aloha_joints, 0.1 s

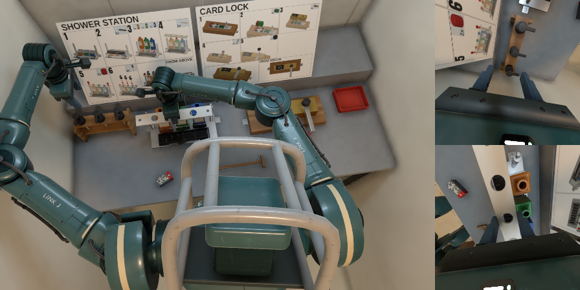R joints 89 -11 -95 57 -88 86 -23, 480 121 182, -1 0 -100, 100 1 -1, 39. L joints 111 50 -119 65 -72 84 -79, 552 415 254, 1 -1 -100, -100 -1 -1, 58. Torso joints 441. Base. Camera 19 39 1089, 34 -5 -94, -14 -99 0
[1.938, 0.872, -2.073, 1.135, -1.261, 1.466, -1.372, 0.53, 1.560, -0.195, -1.655, 0.992, -1.529, 1.497, -0.397, 0.36, 0.441, 0.000, 0.000, 0.000]

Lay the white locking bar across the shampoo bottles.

[1.938, 0.872, -2.072, 1.136, -1.261, 1.467, -1.371, 0.53, 1.558, -0.245, -1.656, 0.902, -1.532, 1.497, -0.429, 0.25, 0.441, 0.000, 0.000, 0.000]
